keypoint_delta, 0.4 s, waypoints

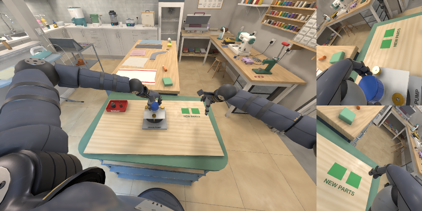R 295 484 464, 0 100 -1, 12 1 99, 96, tips 15 -12 123, 24 105 124, 6 106 125, -10 40 66, -22 39 60. L -24 488 470, 0 100 0, -73 -1 -69, 59, tips 16 -10 125, 24 -84 125, 6 -84 126, -10 -40 66, -22 -39 59. Base. Head 22 46. Camera 647, 0 72 70, 100 0 0

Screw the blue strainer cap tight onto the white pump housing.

R500500500t500500500i500501501m500500501r500500499l500500500 L499500503553499480450499520t500500500i500500500m500500500r500500499l500500500 B500500500
